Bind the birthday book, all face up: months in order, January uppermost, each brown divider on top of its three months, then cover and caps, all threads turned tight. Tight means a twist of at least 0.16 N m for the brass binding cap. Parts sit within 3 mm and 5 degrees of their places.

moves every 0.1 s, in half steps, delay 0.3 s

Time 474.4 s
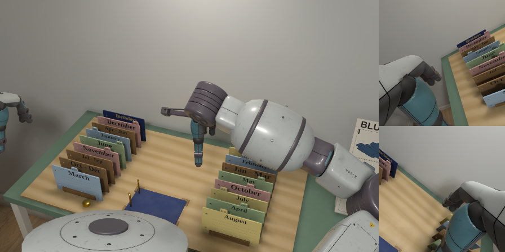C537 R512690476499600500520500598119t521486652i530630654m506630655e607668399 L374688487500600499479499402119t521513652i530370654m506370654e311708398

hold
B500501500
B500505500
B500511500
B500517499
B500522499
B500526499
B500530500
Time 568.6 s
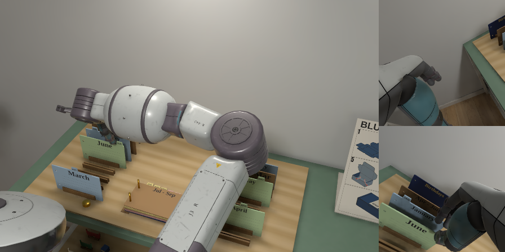C537 R441710510503600508535491593014t521541653i533575655m509576654e530645423 L325688499500600499478499402119t521513652i530370654m506370654e261708410

R501530502500498500500
R500518500
hold
hold
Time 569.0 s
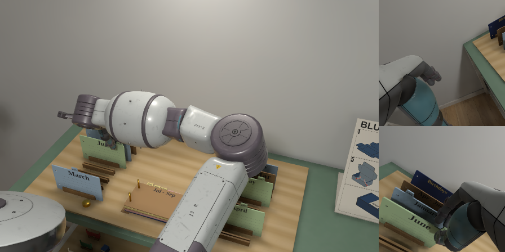C537 R441716510503600508535491593014t521541653i533575655m509576654e531648424 L325688499500600499478499402119t521513652i530370654m506370654e261708410

Rt500501500i500498500m500499500
Rt500504500i500495500m500495500
Ri500495500
Rt500504500i500494500m500495500
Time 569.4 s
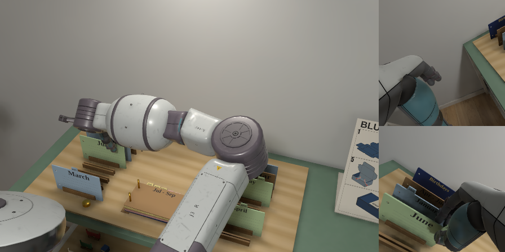C537 R441718510503600508534491594014t521541653i533575655m509576654e531650424 L325688499500600499478499402119t521513652i530370654m506370654e261708410

Rt500504500i500494500m500495500
Rt500504500i500494500m500495500
Rt500504500m500495500
Rt501503499i500497499m499500499
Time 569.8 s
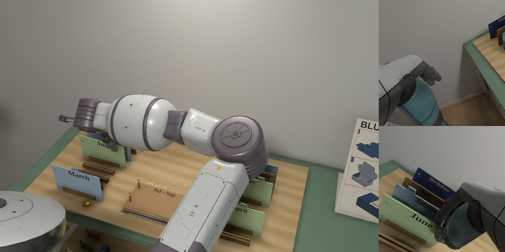C537 R441718510503600508534491594004t521545653i533569655m509570654e531650424 L325688499500600499478499402119t521513652i530370654m506370654e261708410

Rt501508497i499496498m499498498
Rt502513495i498493497m499496497
Ri498493497
Rt501513496i498492497m500494498
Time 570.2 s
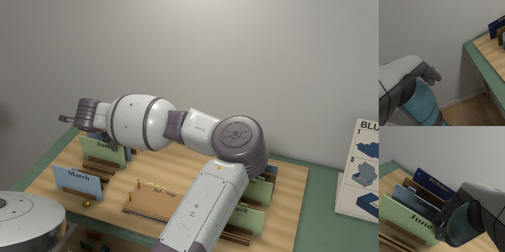C537 R441718510503600508534491594000t521546654i534566655m509567654e531650424 L325688499500600499478499402119t521513652i530370654m506370654e261708410

R500500500
hold
R500496500m499495498e497490497
R500472500e497480493
R504442498e501472487
R516414493e513466475
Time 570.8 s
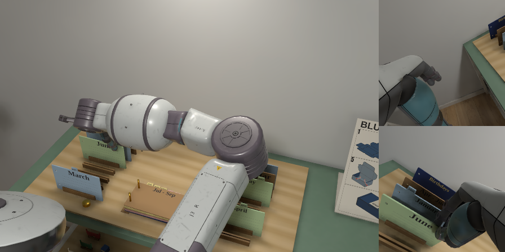C537 R441718510503600508534491594000t521548653i534566655m509566654e531650424 L325688499500600499478499402119t521513652i530370654m506370654e261708410

R529400487e526480471
R541396484498500501500e537496470
R547402483495502502500e537506475
R549428478485502505500e534518483
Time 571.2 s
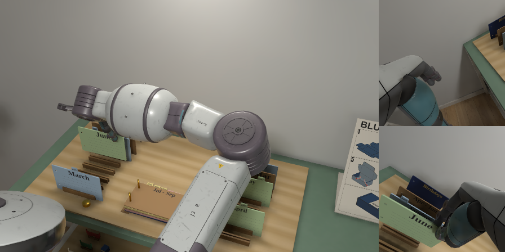C537 R443705509503600508534491594000t521548653i534566655m509567654e532644421 L325688499500600499478499402119t521513652i530370654m506370654e261708410

R551460473472502506500
R551490473465502509500
R548508474461504511500
R543516474459504512500
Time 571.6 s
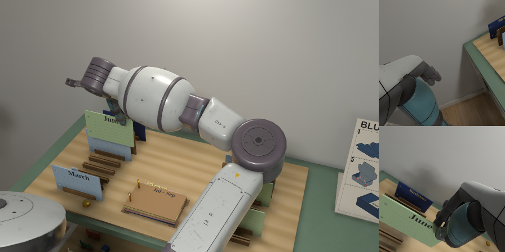C537 R453687505501600501535499594000t521548653i534566655m509567654e539645416 L325688499500600499478500402119t521513652i530370654m506370654e261708411

R543516474458504510500e509508496
R543516474460502509500e508498492
R545516473461502511500e509508496
R544516472461504511500e509518500
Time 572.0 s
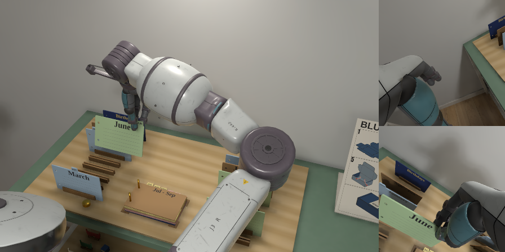C537 R462688498493596474536527589000t521548653i534566655m509567654e544649414 L325688499500600499478499402119t521513652i530370654m506370654e261708410

R545518473461504511500
R545518473460504509500
R545518473460504509500e506520504
R542518472460502509500e502502499
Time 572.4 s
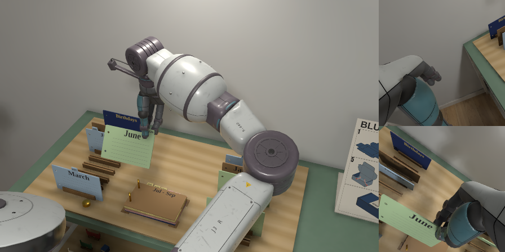C537 R471691490485584448535553577000t521548653i534566655m509566654e546651413 L325688499500600500478500402119t521513652i530370654m506370654e261708410

R542520472461502511500e503498497
R540524476461504511500e499496498
R539532478461504511500e496496502
R532542484461502511500e491506510
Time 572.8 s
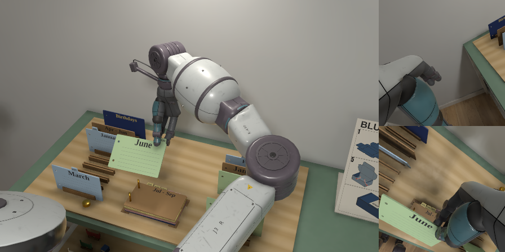C537 R481694484478565427532575557000t521548653i534566655m509566654e548655413 L325688499500600499478499402119t521513652i530370654m506370654e261708411

R527548488462502508500e485506515
R524554489462504508500e474492520
R524554489463504510500e461472522
R522554490463502510500e447466528
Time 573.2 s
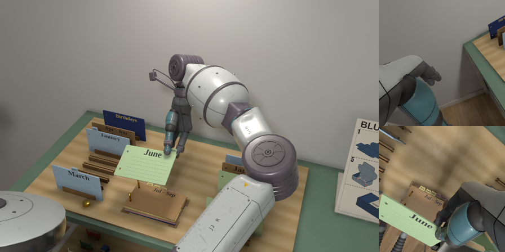C537 R488701478472540413526591533000t521548653i534566655m509566654e547655414 L325688499500600499478500402119t521513652i530370654m506370654e261708410

R520552491466502508500e438470534
R514546496478502505500e458490528
R508544499490502502500e485512515
R505530498e501514506
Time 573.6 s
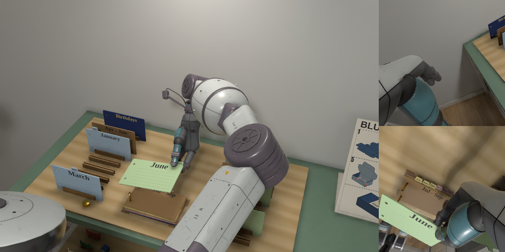C537 R492711476468512406520598505000t521548653i534566655m509566654e539651419 L325688499500600499479499402119t521513652i530370654m506370654e261708411

R503516497e504512505
Re506506499
hold
hold
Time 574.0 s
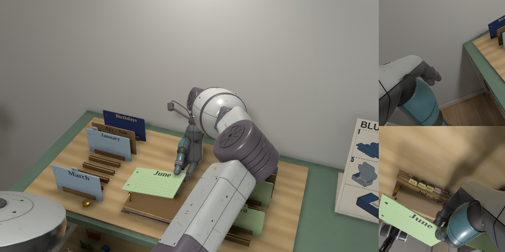C537 R494718475466504406518598498000t521548653i534566655m509566654e534651423 L325688499500600499478499402119t521513652i530370654m506370654e261708411

hold
R502510499498498496500
R501518497497496493500
R499520498498496495500
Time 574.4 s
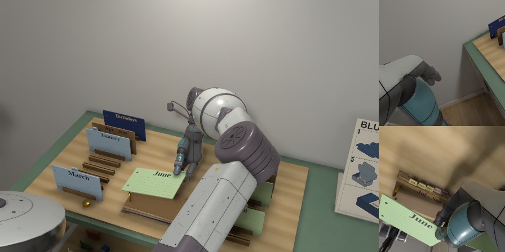C537 R494718475467504406518598498000t521548653i534566655m509566654e535652423 L325688499500600499478499402119t521513652i530370654m506370654e261708410

R500516500
R502514499
R502512499
R500514500e507516501
